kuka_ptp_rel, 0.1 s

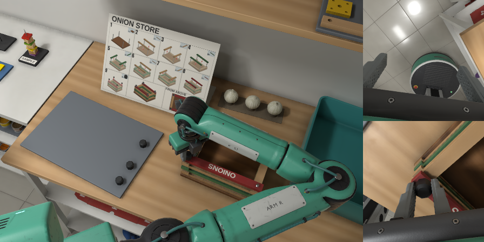R joints 77 95 -72 133 -86 93 33, 362 -436 130, 0 0 -100, 10 -99 0, 25. L joints 101 42 -89 88 98 -98 46, 646 251 211, 0 0 -100, 0 -100 0, 110. Torso joints 608. Base. Camera -114 -180 1060, 52 -25 -81, -40 -91 2

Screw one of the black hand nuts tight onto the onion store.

R: PTP_REL {A1 -0.59, A2 -0.07, A3 0.48, A4 0.02, A5 -0.02, A6 -0.08, A7 11.41}
R: GRIP(0.0)
